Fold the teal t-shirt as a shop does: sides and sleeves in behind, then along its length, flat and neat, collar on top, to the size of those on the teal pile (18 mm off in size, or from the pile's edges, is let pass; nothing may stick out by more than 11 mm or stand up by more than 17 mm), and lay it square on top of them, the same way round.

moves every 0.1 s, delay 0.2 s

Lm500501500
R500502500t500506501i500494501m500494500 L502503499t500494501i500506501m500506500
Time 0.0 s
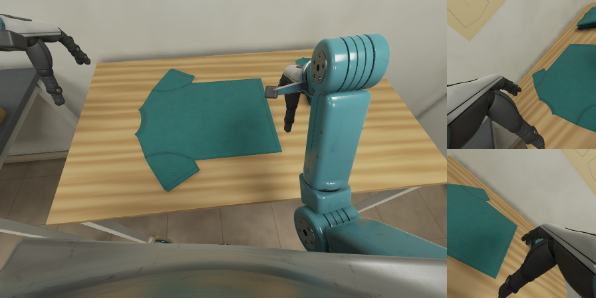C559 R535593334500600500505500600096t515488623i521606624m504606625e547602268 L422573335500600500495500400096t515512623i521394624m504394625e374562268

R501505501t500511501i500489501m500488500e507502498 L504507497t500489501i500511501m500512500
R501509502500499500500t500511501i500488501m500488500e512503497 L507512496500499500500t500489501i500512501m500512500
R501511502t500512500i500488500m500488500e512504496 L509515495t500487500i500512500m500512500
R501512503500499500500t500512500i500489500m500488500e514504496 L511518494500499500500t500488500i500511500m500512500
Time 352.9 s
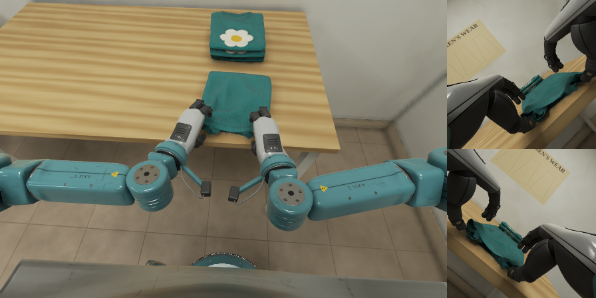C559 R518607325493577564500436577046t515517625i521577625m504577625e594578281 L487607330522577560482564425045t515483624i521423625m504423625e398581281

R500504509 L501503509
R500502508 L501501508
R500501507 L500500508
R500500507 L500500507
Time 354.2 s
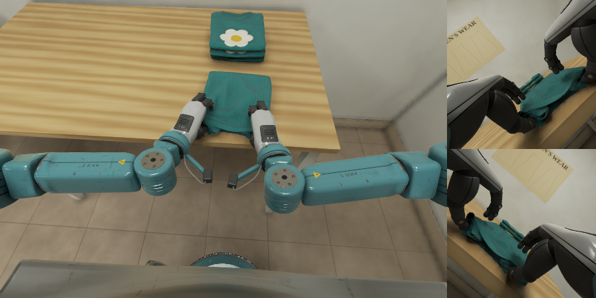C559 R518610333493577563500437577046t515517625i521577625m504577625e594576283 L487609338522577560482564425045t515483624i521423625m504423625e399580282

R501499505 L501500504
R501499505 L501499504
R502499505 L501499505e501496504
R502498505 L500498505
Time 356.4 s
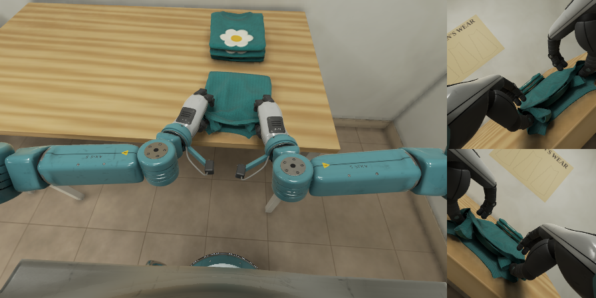C559 R522609337493577563500437577032t516525624i521571625m504572625e598574282 L488609342522577560482563425032t515476624i521429625m504429625e400579284

R500502498t500504500i500496500m500495500 L500502498t500496500i500504500m500505500
R500501498i500495500m500495500 L499501498t500496500i500505500m500505500
R500501498t500504500i500495500m500495500 L499501498i500504500m500505500
R500502498t500504500i500495500m500495500 L499501498t500496500i500504500m500504500
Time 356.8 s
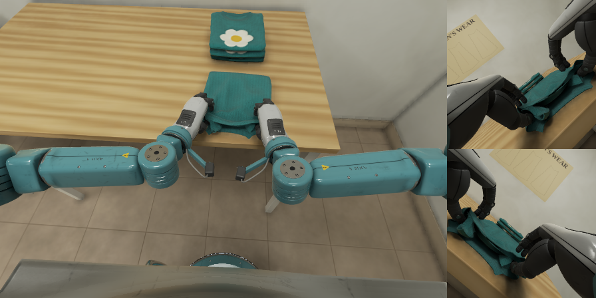C559 R522610336493577563500437577022t515528624i521565625m504566625e597574282 L488610341522577559482563424022t515472624i521434625m504435625e400580284

R500502498t500504500i500495500m500495500 L500502498t500496500i500505500m500505500
R500502498t500504500i500495500m500495500 L500502498t500496500m500504500
R500501498t500504500i500495500m500495500 L500502498t500496500i500505500m500505500
R500501498t500504500i500495500m500495500 L499502498t500496500i500505500m500505500
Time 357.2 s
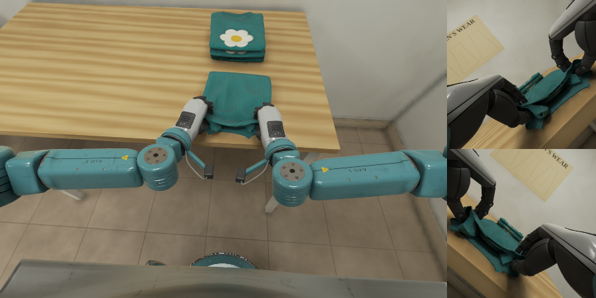C559 R522610336493577563500437577012t516533624i521560625m504560625e598574282 L488610340522577560482563425013t515468624i521440625m504441625e400580283

R500502498t500504500i500495500m500495500 Lt500496500i500505500m500505500
Rt500505500i500494500m500495500 L500501499t500496500i500505500m500506500
Rt500506500i500493500m500494500 Lt500495500i500506500m500506500
Rt500507499i500492498m500494499 L500500500t500494499i500506499m500507499
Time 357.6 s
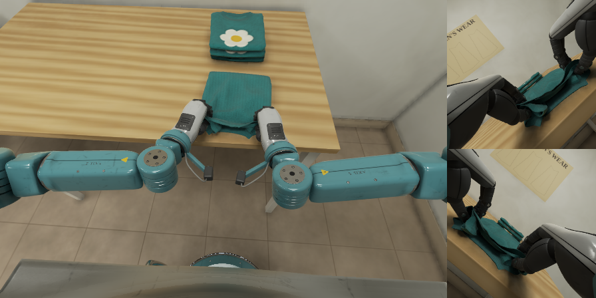C559 R522611335493577563500437577005t516535625i521555626m504555626e597575282 L487611339522577559482563424005t515465624i521444626m504445626e400580283

Rt500506499 Lt500494499i500508498
Rt502523492i498485494m501492496 Lt501481494i498513495m501508496
R500499500t504538483i497477489m501488493 Lt504467485i497522490m501512493
R500497500t506547474i496472484m501485490 L500497501t506455476i496529484m502517490
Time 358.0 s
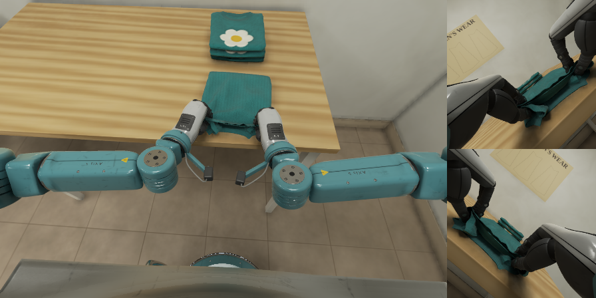C559 R522611335493577563500437577002t515534626i522550626m504551626e597575282 L487611339522577559482563424002t515465626i522448626m504449627e400580283

R500494501 L500494501
R500493502m502488493 L500493501
R500493501t505544475 L500493501t506457476
R500493501 L500493501i496530484
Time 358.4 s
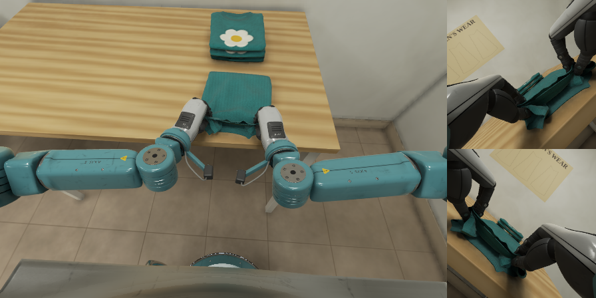C559 R522609335493577563500437577000t516537626i522549625m505548624e598574282 L487609339522577559482563424000t515463625i521448626m503450626e400580283

R500493501 L500493501t506456475m503517490
R500493501t505544475m501488493 L500493501t506456476e499494505
R500494501 L500493502i496530483
R500496501 L500496501
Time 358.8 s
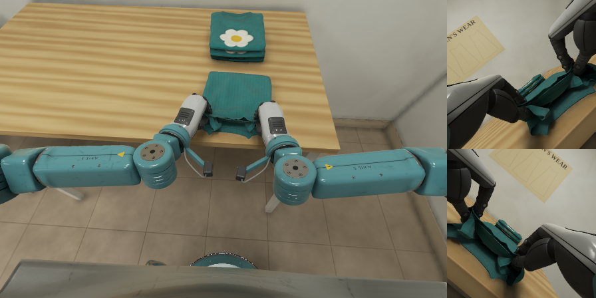C559 R522606335493577563500437578000t516537625i522550625m504548624e598573282 L488606340522577559482563424000t515463625i522448626m503450627e400579284

hold
hold
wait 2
R501497501499500500500 L500497501499500500500
R501493503 L500493503
